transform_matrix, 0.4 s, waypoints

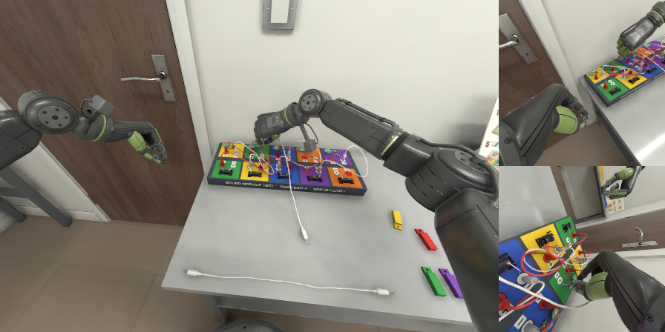R 642 14 97, 53 12 -84, -19 98 1, 0, tips 15 37 125, 16 57 126, 7 45 63, -10 43 56, -22 41 51. L 470 287 143, -5 -39 -92, -99 14 -1, 0, tips 14 -41 124, 18 -52 126, 7 -44 69, -10 -41 61, -21 -40 55. Base. Head 6 42. Camera 106 11 468, 74 7 -67, 10 -100 0
right matrix: -0.828 -0.195 0.525 0.642 -0.157 0.981 0.116 0.014 -0.538 0.013 -0.843 0.097; gripper: 0.000; thumb: 0.015 0.037 0.125; index: 0.016 0.057 0.126; middle: 0.007 0.045 0.063; ring: -0.010 0.043 0.056; little: -0.022 0.041 0.051
left matrix: -0.136 -0.990 -0.048 0.470 -0.911 0.144 -0.386 0.287 0.389 -0.009 -0.921 0.143; gripper: 0.000; thumb: 0.014 -0.041 0.124; index: 0.018 -0.052 0.126; middle: 0.007 -0.044 0.069; ring: -0.010 -0.041 0.061; little: -0.021 -0.040 0.055
base: 0.000 0.000 0.000
head: 0.100 0.733

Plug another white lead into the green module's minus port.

right matrix: -0.822 -0.203 0.532 0.643 -0.167 0.979 0.117 0.014 -0.545 0.007 -0.839 0.073; thumb: 0.015 0.046 0.122; index: 0.017 0.048 0.123; middle: 0.007 0.045 0.064; little: -0.021 0.041 0.052
left thumb: 0.015 -0.046 0.123; index: 0.018 -0.049 0.125; little: -0.021 -0.040 0.056
